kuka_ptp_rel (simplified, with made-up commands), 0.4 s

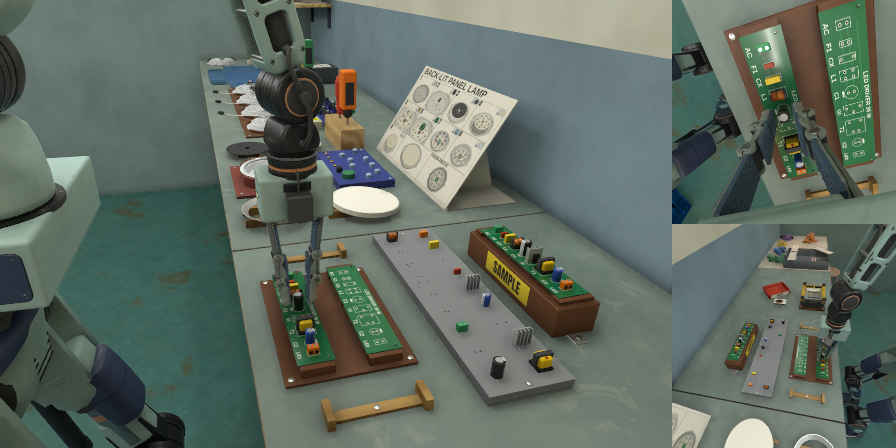R joints 4 32 8 133 -17 16 -73, 377 21 58, 1 -1 -100, 100 4 1, 25. Torso joints 401. Base. Camera 304 -591 467, 18 88 -45, 98 -20 0

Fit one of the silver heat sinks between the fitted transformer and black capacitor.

PTP_REL {A1 1.34, A2 2.85, A3 1.64, A4 -12.37, A5 2.97, A6 9.67, A7 -3.91}
GRIP(38.4)
SET_torso({t1 1.3})
